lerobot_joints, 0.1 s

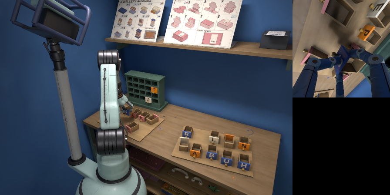R joints -41 30 105 -31 31 68, 440 322 125, 30 -1 -95, 95 -3 30, 35, tips 0 -10 141, 31 11 145, -32 13 145. Torso joints 307. Base. Camera -458 -532 871, 71 52 -47, 56 -82 -6
{"j1.pos": -41.1, "j2.pos": 30.4, "j3.pos": 104.9, "j4.pos": -30.7, "j5.pos": 30.9, "j6.pos": 67.7, "grip.pos": 25, "thumb_x.pos": 0.0, "thumb_y.pos": -9.6, "thumb_z.pos": 141.3, "index_x.pos": 30.6, "index_y.pos": 11.4, "index_z.pos": 145.4, "middle_x.pos": -31.6, "middle_y.pos": 12.5, "middle_z.pos": 145.5, "t1.pos": 307.1, "forward.pos": 0.0, "left.pos": 0.0, "turn_left.pos": 0.0}

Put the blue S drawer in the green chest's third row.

{"j1.pos": -35.8, "j2.pos": 33.5, "j3.pos": 95.1, "j4.pos": -24.6, "j5.pos": 34.6, "j6.pos": 55.8, "grip.pos": 14, "thumb_x.pos": 0.0, "thumb_y.pos": -6.6, "thumb_z.pos": 139.9, "index_x.pos": 9.4, "index_y.pos": 6.2, "index_z.pos": 138.4, "middle_x.pos": -10.5, "middle_y.pos": 6.5, "middle_z.pos": 138.4, "t1.pos": 307.0, "forward.pos": 0.0, "left.pos": -0.1, "turn_left.pos": 0.0}
